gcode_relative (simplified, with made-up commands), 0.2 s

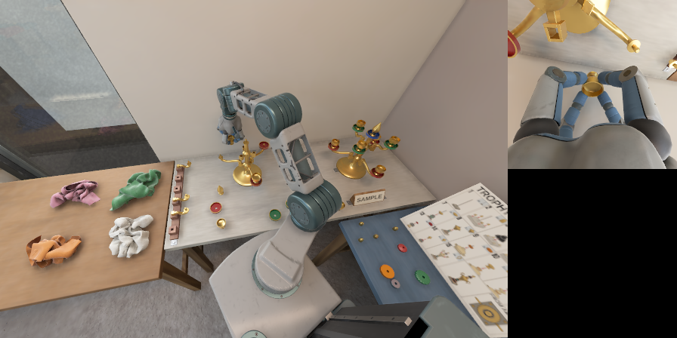R 647 -155 956, 23 -5 -97, 81 57 16, 33, tips 0 -26 157, 26 0 157, 0 27 157, -26 0 157. Base. Head -33 51. Camera 5 122 1550, 53 -34 -77, -54 -84 0

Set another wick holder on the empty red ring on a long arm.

G91 G1 X-24.6 Y-39.2 Z31.6 A0.4 B0.5 C2.5 S18.4
